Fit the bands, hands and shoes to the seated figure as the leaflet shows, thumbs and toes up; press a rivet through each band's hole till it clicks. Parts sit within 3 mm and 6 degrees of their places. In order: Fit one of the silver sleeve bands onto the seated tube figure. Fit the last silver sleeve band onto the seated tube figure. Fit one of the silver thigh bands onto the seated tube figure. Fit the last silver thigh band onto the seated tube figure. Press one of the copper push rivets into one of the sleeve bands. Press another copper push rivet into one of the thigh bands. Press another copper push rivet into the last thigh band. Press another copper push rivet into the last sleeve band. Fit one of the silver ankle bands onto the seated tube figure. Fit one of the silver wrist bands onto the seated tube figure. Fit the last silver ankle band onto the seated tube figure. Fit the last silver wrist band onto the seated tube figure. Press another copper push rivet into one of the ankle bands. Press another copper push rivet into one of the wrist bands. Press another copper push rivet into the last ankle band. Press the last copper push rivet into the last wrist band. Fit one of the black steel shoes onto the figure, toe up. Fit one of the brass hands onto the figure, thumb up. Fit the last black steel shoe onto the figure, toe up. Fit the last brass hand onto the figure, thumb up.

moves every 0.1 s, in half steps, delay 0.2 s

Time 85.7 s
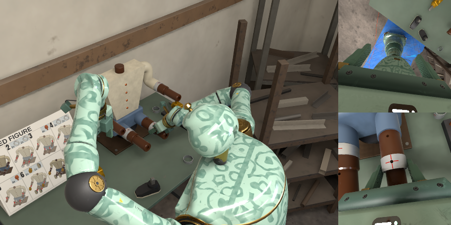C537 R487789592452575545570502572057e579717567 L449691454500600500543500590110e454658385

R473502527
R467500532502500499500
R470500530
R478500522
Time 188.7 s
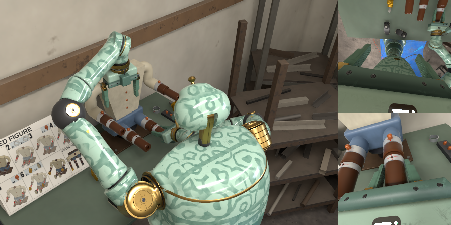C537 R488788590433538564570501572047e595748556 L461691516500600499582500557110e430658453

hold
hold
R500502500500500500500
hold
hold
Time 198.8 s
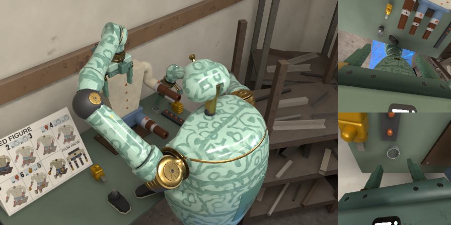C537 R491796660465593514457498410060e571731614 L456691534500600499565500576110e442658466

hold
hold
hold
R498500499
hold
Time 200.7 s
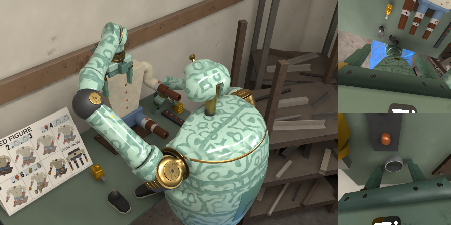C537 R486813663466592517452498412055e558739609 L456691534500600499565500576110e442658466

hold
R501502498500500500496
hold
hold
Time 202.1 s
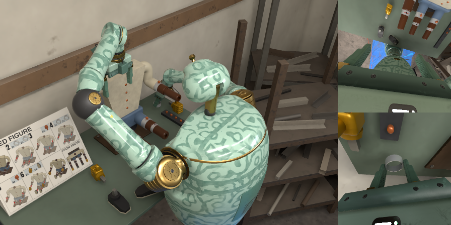C537 R489799662466593515464502407041e566732613 L456691534500600499565500576110e442658466

R528416476519442489500
R525420477522444491500
R524422475525444494500
R522422474528446494500
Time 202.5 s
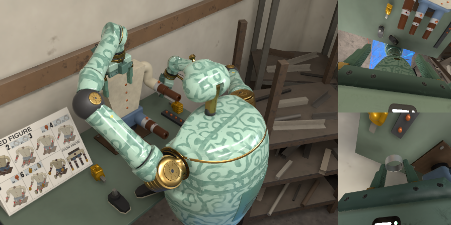C537 R495779657467593513504515401041e577724615 L456691534500600499565500576110e442658466

R518424473528446494500
R513426470529446495500
R510428465530446493500
R506428462532448492500
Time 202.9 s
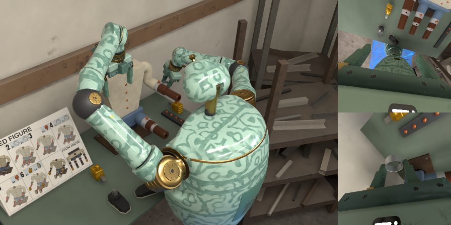C537 R500762652464592518543533416041e587718615 L456691534500600499565500576110e442658466

R503432460532448492500
R497436458532448492500
R494440455533450493500
R489444451533450493500e506480499
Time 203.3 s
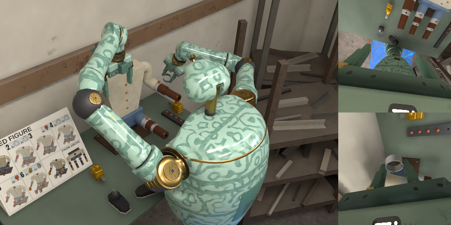C537 R501747644461588526572547448041e593714614 L456691534500600499565500576110e442658466

R485446451535450491500
R480450447535452491500
R475452443535452491500
R472454441535452491500
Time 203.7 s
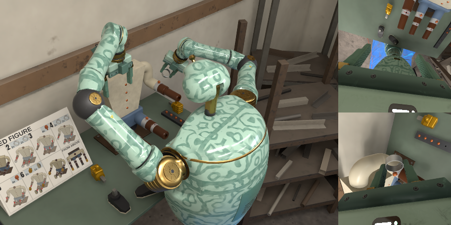C537 R499734634455583532586550491041e594710614 L456691534500600499565500576110e442658466

R471456440535452491500
R472458438536452492500
R474460435538454494500
R476462433538454494500
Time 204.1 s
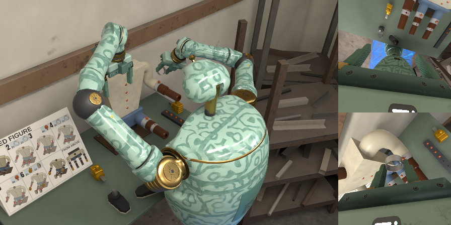C537 R494724622448577536585541535041e589708615 L456691534500600499565500576110e442658466

R477462432538454494500
R480464434536458492500
R481468440533462493500
R485478453526470495500
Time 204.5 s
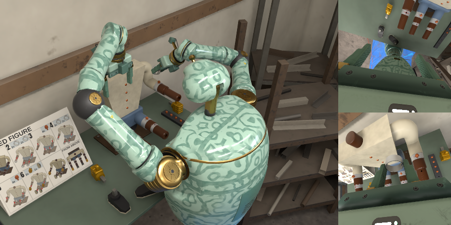C537 R489715607439569538568521571041e583705616 L456691534500600499565500576110e442658466

R490486467517480498500
R496494482508490499500
hold
hold
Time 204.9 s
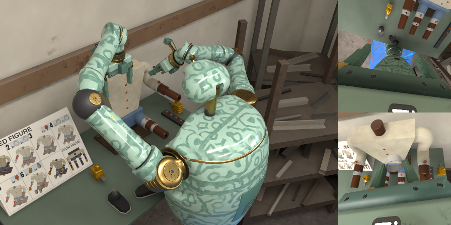C537 R485709597433564537551503586041e577702616 L456691534500600499565500576110e442658466

hold
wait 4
R503498500 L501498498
R503488500e507482498 L501488498e507480498
R501474498e506468495 L502474497e511464496
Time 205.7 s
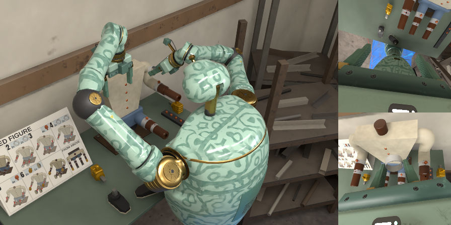C537 R485709596433564537549502587041e577702616 L456691534500600499565500576110e442658466

R502460497e505458494 L505460496e514452495
R502452497e504454495 L502452497e518448496
R501450498e502452494 L500450500e518448496
R500458500e504456495 L500458500e514452498
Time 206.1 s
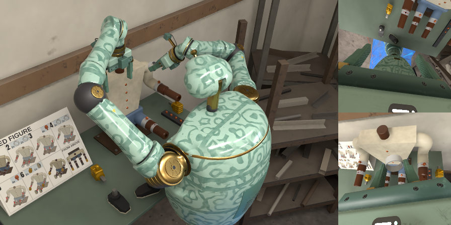C537 R486702596432564537549502587041e578696615 L456684533500600499565500576110e444652465

R500460500e504458495 L500462500e510454497
R501458498e504456495 L500460500e510454497
R501458498e504456495 L501458498e508454499
R500458500e504456495 L501458498e508454499
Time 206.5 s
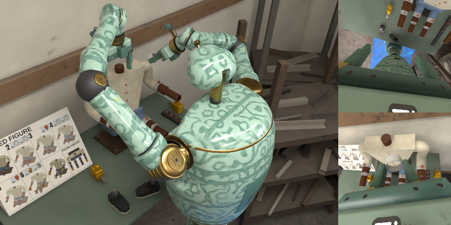C537 R486692596432564537549502587041e578686614 L456674533500600499565500576110e447642464

R500460500e504458495 L500460500e508454499
R500462500e502458497 L500462500e508456499
R500464500e502460497 L500464500e506458499
R500460500e502458497 L500462500e506456499
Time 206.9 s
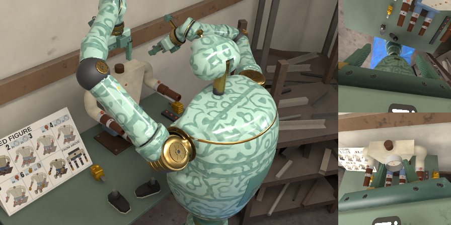C537 R486683596432564537549502587041e579677613 L456664534500600500565500576110e449632464

R500462500e502458497 L500464500e504456498
R500474500e504464498 L500472500e500462497
R500488500e503480500 Le500478497
hold
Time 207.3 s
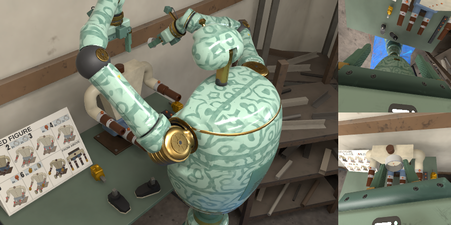C537 R485674597433564537549502587041e579668612 L456656534500600499565500576110e449623464

hold
hold
L501498498
hold
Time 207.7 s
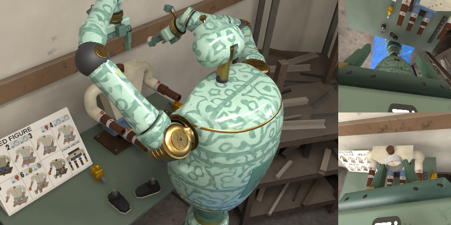C537 R485674597433564537549502587041e580666612 L456656534500600499565500576110e449620464

R500512503506498499500
R499528512516496495500
R496548525529492489500
R496566535541490486500
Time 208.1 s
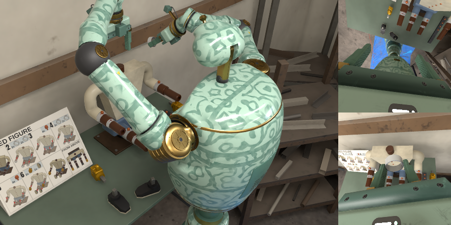C537 R485675597433563538548499588041e580667612 L456655534500600500565500576110e449620464

R497578540548488484500
R498584542555490481500 L501502498
R504584538557492481500
R506582532559494479500
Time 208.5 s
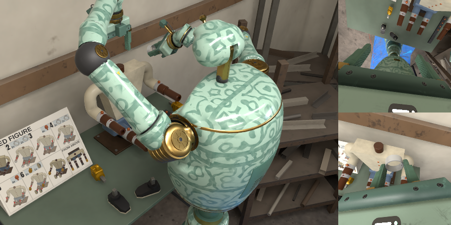C537 R484689605436557552540467586041e580675613 L456655534500600500565500576110e449620464

R510580526557496478500
R518576519557498478500
R528570509557500481500
R537564498557500481500
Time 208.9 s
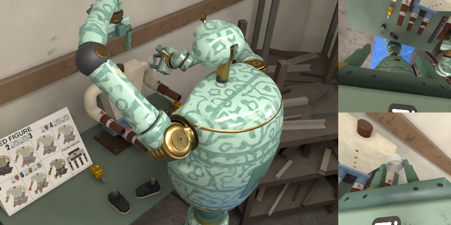C537 R486707612441540570528429564041e580685612 L456655534500600500565500576110e449620464

R548560484557502478500
R561556474555504477500
R572554462557504475500
R584552453554504473500
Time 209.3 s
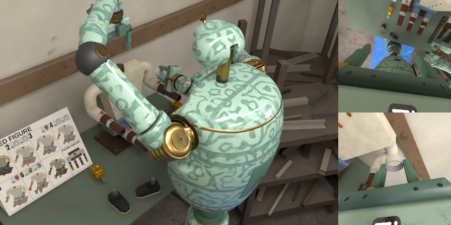C537 R494720611446516583515405528041e580696610 L456655534500600499565500576110e449620464

R589554450552508469500
R589560453548510467500
R575570464542512465500e543566457
R553580483535514464500e539564452
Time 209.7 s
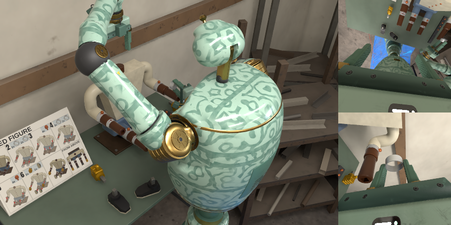C537 R512732601450494587494401489041e585709605 L456655534500600499565500576110e449620464

R531576499529514469500e524552458
R512562507520512477500e509536469
R501538508511508489500e501522483
R499516504
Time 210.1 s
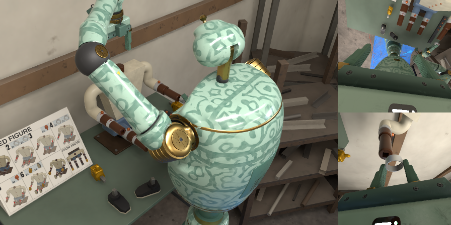C537 R522747598456483588469411467041e592722596 L456655534500600500565500576110e449620464

hold
R502502501498500499500
hold
R500502500500500500490
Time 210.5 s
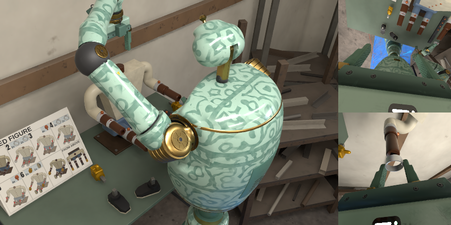C537 R522750599457482589465413465041e592725593 L456655534500600499565500576110e449620464

R497502500
R495502504
R492500507
R492500507
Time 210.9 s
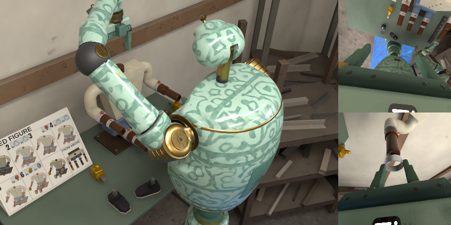C537 R522751599457482589465413465041e592725593 L456655534500600499565500576110e449620464

R492502507
R492502507
R491502508
R493502510
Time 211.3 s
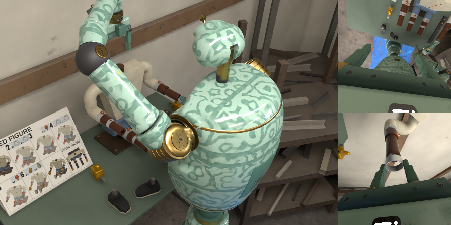C537 R520750601457482589465413465041e591724594 L456655534500600499565500576110e449620464

R494502508
R492502507
R492502507
R494502505
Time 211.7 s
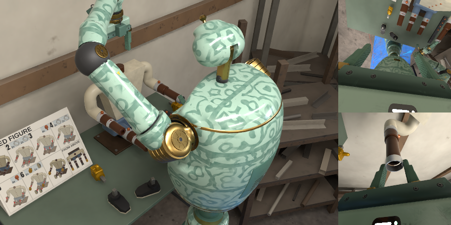C537 R519750603457482589465413465041e590724595 L456655534500600499565500576110e449620464

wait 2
R500502500
hold
R494502505
R480502520
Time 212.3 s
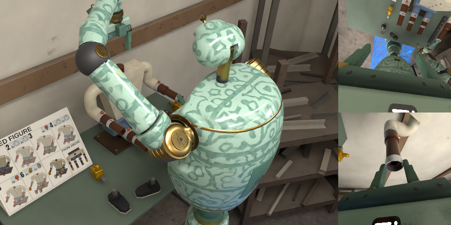C537 R517750604457482589465413465041e589723595 L456655534500600499565500576110e449620464

R467502533
R460502540500500497500
R457504540
R460504540
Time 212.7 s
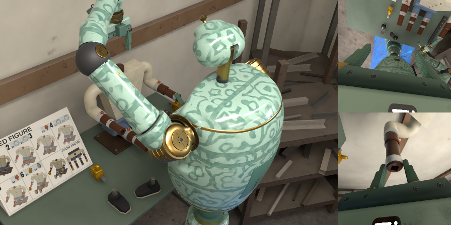C537 R514750608457482589465413465041e586722597 L456655534500600500565500576110e449620464

R467504533
R475504523
R485502513
R494502505
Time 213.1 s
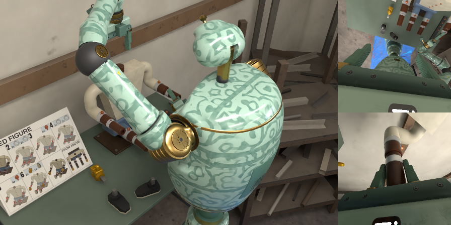C537 R505750616457482589464413465041e580719599 L456655533500600500565500576110e449620464

R499502502
hold
hold
R499502502500502500519
hold
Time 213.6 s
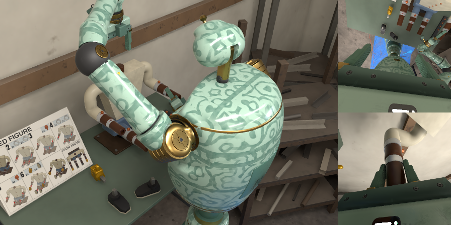C537 R503750618457482589464413465041e578719599 L456655533500600500565500576110e449620464

hold
hold
R506504489
R514508473
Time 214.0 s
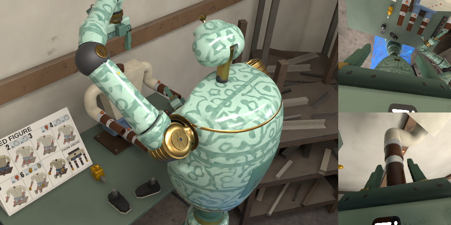C537 R503750618458482589464413466060e578719599 L455655534500600499565500576110e449620464

R524512453
R534516430
R538518421
R537516425
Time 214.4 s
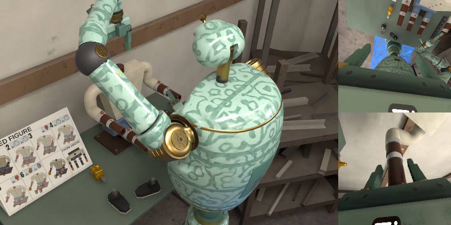C537 R507752611458483589464413466060e580722597 L456655534500600499565500576110e449620464

R529512446
R512508474
R502504494
hold
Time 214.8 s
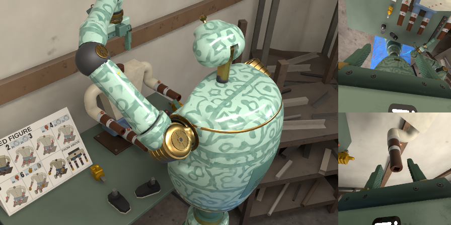C537 R513755597458483589464413466060e585729590 L456655534500600500565500576110e449620464

hold
R512488504494504495500
R523476513485508486497
R532464530474512478500
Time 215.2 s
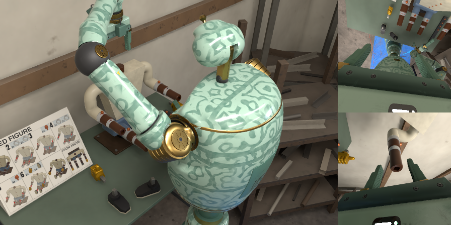C537 R514755597458483589463413466060e585730590 L456655534500600499565500576110e449620464

R536460545464516472491
R531470554454518475500e535440537
R522484557451522482492
R509498560449524491500
